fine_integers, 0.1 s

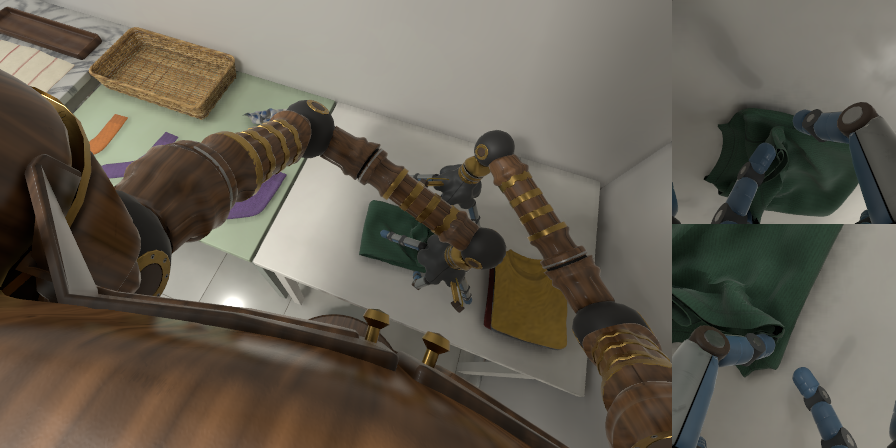R 603 -95 59, -12 17 -98, 96 -24 -16, 33, tips 0 -26 179, 146 0 157, 0 27 179, -146 0 158. L 415 -111 58, 8 20 -98, -96 27 -3, 33, tips 0 26 179, 146 0 158, 0 -26 179, -144 0 160. Base. Camera 93 21 916, 38 15 -91, 37 -93 0
60344,-9545,5875,-23157,-17958,-81,3310,0,-2617,17875,14615,3,15746,35,2653,17875,-14563,2,15790,41533,-11150,5796,-17823,23512,1564,3305,0,2625,17925,14587,0,15757,20,-2640,17911,-14378,1,15961,0,0,0

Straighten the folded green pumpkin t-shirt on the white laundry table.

60810,-10324,6384,-23408,-18125,189,3348,0,-2674,17881,14621,2,15771,35,2667,17872,-14598,2,15808,41146,-12081,6390,-17986,23660,1059,3299,0,2589,17914,14668,0,15723,20,-2653,17908,-14664,1,15686,1,-2,-2
